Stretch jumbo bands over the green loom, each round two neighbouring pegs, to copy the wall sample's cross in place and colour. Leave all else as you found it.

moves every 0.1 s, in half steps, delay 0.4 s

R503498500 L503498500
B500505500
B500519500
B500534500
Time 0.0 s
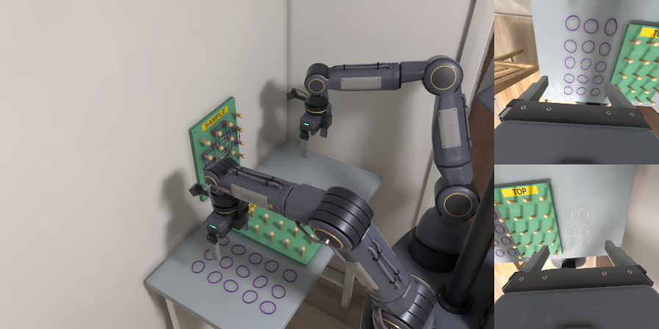C540 R539718525500600500556500583110e616651508 L477729441500600500556500583110e534653390

B500541500
B500538500
B500526500
hold
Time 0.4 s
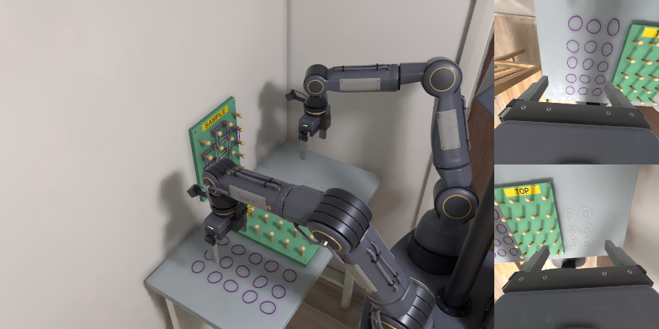C540 R537718521500600500557500582110e614651506 L475729437500600500557501582110e532653387

hold
R505500503
hold
hold
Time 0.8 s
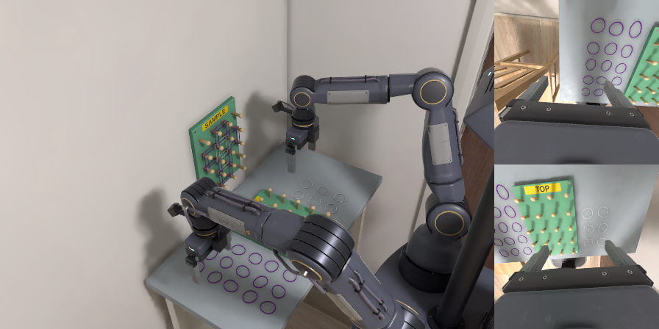C540 R528718508500600500556499583110e605651493 L466729424500600500556500583110e524653374

hold
hold
R518498506500506500500 L505510506500500500460
R538498515500514500500 L512526514500500500460
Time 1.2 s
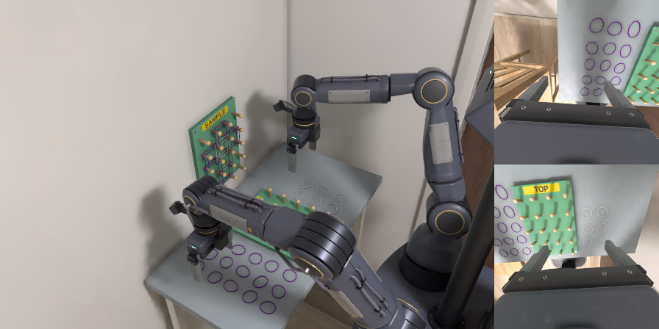C540 R529718509500600500557500583110e605651493 L466729425500600500556500583110e524653374

R565496526500516500500 L519548526500500500460
R584496533500516500500 L521564532
R597496540500516500500 L523580533
R600496539500516500500 L521584530502500501460
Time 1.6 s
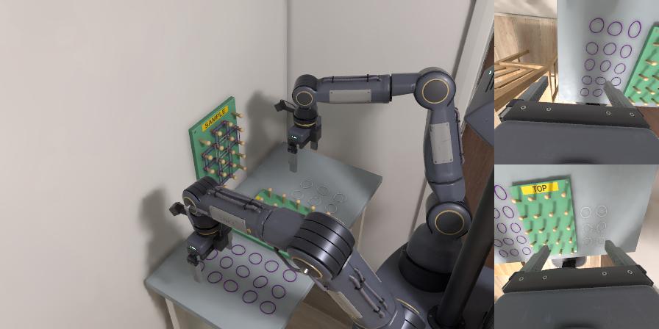C540 R531718510500600500559500581110e606651493 L467731426500600500556500583110e523653374

R597496537500516500500 L515584523502500501460
R592496536500516500500 L511582515500500500460
R571498528500516500500 L507562507500500500460
R546498518500514500500 L503538502502500501461
